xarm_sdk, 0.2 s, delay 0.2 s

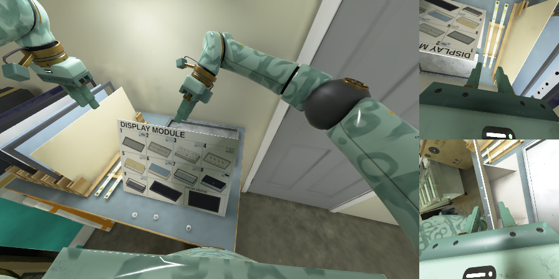R 453 114 285, -38 49 -78, 85 -16 -51, 40. L 454 394 324, 6 0 -100, 17 98 1, 32. Base. Head 4 48. Camera 115 6 562, 67 4 -74, 6 -100 0
right.set_servo_cartesian([453.3, 114.5, 284.9, -147.1, -21.1, 66.4])
right.set_gripper_position(311)
left.set_servo_cartesian([453.9, 393.6, 323.8, 179.3, 3.2, 169.9])
left.set_gripper_position(249)
base.move(0.0, 0.0, 0.0)
head.move(3.7, 47.8)

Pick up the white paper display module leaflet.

right.set_servo_cartesian([448.3, 121.0, 274.3, -147.4, -21.4, 66.6])
left.set_servo_cartesian([453.7, 393.4, 323.8, 179.3, 3.3, 169.9])
base.move(-0.2, 0.2, 0.0)
